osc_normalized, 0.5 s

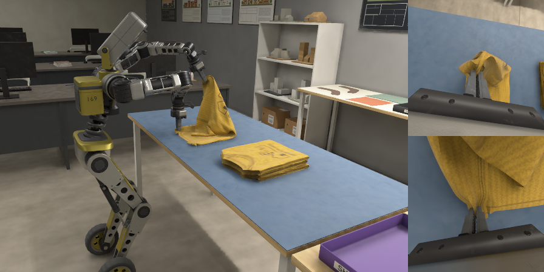R 436 36 30, 0 0 -100, 7 -100 0, 5. L 611 52 311, 52 0 -85, -8 -100 -4, 4. Base. Camera -357 -1731 646, 45 83 -32, 88 -47 3

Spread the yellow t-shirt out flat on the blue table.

[0.023, -0.261, 0.188, -0.004, -0.009, 0.218, 1.00, -0.038, 0.185, 0.027, 0.108, 0.044, -0.174, 0.97, 0.000, 0.000, 0.000]
